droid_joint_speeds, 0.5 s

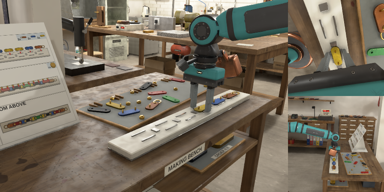R joints 10 4 101 0 76 99, 680 -108 35, 0 0 -100, 94 -33 0, 40. Camera 512 704 333, 38 -87 -32, -91 -41 2

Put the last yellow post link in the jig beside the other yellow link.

[-0.03, 0.05, -0.16, 0.00, 0.11, -0.24, 0.64]
